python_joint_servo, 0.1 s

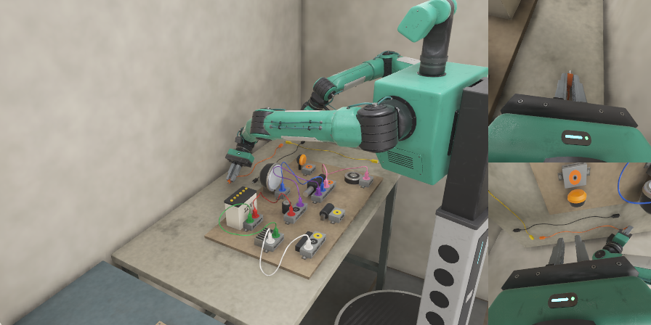R joints 87 29 -94 113 -120 77 -107, 580 -35 1040, 43 12 -90, -27 96 0, 22. L joints 80 9 -119 46 75 -101 -36, 707 274 885, -17 74 -65, 97 23 0, 11. Torso joints 713. Base. Camera -480 1229 1740, 67 -58 -46, -68 -73 -6
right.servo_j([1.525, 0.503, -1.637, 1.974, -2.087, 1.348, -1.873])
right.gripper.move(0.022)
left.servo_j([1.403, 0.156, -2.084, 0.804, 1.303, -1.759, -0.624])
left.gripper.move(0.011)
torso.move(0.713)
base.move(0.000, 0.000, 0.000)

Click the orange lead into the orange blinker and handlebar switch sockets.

left.servo_j([1.470, 0.150, -2.058, 0.833, 1.382, -1.795, -0.594])
left.gripper.move(0.000)
